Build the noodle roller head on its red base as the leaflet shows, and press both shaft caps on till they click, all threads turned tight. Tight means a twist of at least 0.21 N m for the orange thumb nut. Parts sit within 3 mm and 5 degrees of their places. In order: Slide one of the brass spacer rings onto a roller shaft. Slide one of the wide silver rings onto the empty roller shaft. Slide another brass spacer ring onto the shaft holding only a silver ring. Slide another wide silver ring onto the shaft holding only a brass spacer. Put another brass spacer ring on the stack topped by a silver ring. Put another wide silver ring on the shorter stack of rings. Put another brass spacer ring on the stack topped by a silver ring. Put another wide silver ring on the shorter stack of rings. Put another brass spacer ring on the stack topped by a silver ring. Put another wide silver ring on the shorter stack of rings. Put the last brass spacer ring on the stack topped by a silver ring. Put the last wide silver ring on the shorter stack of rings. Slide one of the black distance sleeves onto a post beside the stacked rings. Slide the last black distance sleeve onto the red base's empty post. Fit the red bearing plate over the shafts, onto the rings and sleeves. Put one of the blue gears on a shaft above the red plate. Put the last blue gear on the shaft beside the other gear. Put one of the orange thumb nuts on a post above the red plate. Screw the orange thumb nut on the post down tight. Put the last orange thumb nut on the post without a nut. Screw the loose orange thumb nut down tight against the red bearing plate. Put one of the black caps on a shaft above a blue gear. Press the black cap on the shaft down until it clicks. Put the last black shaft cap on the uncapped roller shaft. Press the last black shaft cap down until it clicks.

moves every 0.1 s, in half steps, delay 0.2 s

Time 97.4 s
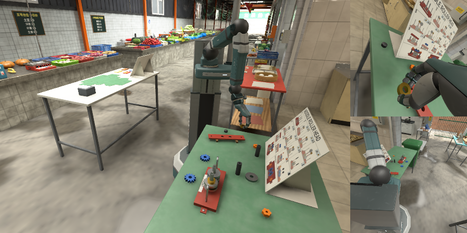C526 R609646514500600501535501406026t515525624i524567626m506566625e592506549

R500500500
B500500499
B496500493
B489500480
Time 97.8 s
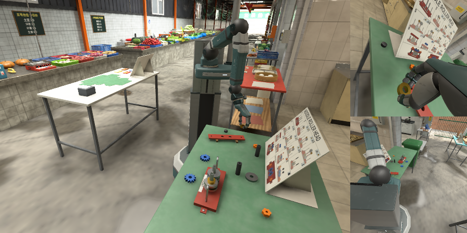C526 R609647514500600500535500406026t515525624i524567626m506566625e592506548

B481501467
R498498502 B475501455
B469501446
B464502437
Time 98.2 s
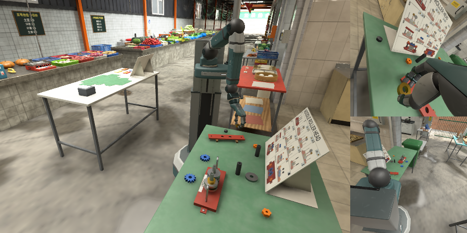C526 R598647517500600500526500403026t515525624i524567626m506566625e584506553

R500498502 B460502429
R498498502 B458503425
B458503424
B460503427
